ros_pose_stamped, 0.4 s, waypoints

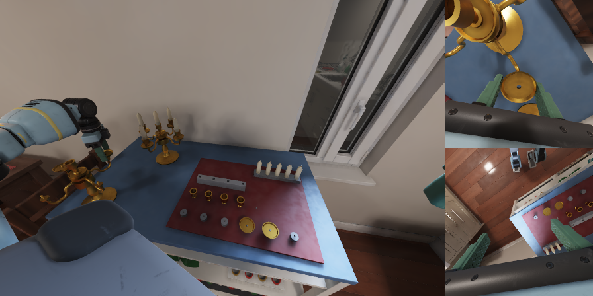R 335 -147 480, 0 0 -100, 0 100 0, 110. L 345 740 182, -3 0 -100, 60 80 -2, 57. Base. Head 30 36. Camera 163 44 590, 70 40 -59, 50 -87 0
right_pose: {position: {x: 0.3346, y: -0.1465, z: 0.4796}, orientation: {x: 0.001, y: 1.000, z: 0.001, w: 0.002}}
right_gripper: {position: 0.1100}
left_pose: {position: {x: 0.3454, y: 0.7399, z: 0.1819}, orientation: {x: -0.315, y: -0.949, z: 0.007, w: 0.013}}
left_gripper: {position: 0.0566}
base: {forward: 0.0000, left: 0.0000, turn_left: 0.000}
head: {pan: 0.525, tilt: 0.635}

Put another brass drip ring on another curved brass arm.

right_pose: {position: {x: 0.3346, y: -0.1466, z: 0.4796}, orientation: {x: 0.001, y: 1.000, z: 0.001, w: 0.002}}
left_pose: {position: {x: 0.3430, y: 0.7406, z: 0.1731}, orientation: {x: -0.315, y: -0.949, z: 0.006, w: 0.013}}
left_gripper: {position: 0.0466}
